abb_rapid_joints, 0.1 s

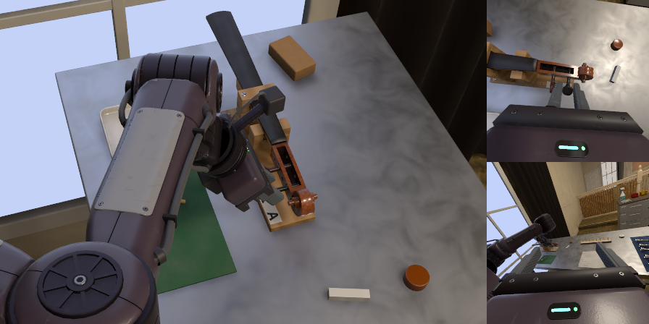R joints 34 40 0 131 -64 16 -84, 411 -42 391, 22 97 -8, 95 -23 -23, 110. L joints 97 10 99 112 63 -28 28, 293 657 88, 31 46 -83, 83 -55 1, 21. Torso joints 708. Camera 537 186 832, -32 52 -80, 81 58 6
T_ROB_R: MoveAbsJ [34.3,40.2,0.2,131.5,-64.4,15.9,-84.4], vmax, fine, tool0;
T_ROB_R: g_MoveTo 110.0;
T_ROB_L: MoveAbsJ [97.5,10.0,99.3,112.2,62.7,-27.8,28.1], vmax, fine, tool0;
T_ROB_L: g_MoveTo 20.8;
Set_torso [708.2];

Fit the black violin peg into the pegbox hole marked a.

T_ROB_R: MoveAbsJ [34.6,40.0,-0.4,131.2,-64.3,15.6,-84.5], vmax, fine, tool0;
T_ROB_L: MoveAbsJ [97.2,10.3,99.6,110.5,61.3,-28.4,29.6], vmax, fine, tool0;
T_ROB_L: g_MoveTo 0.0;
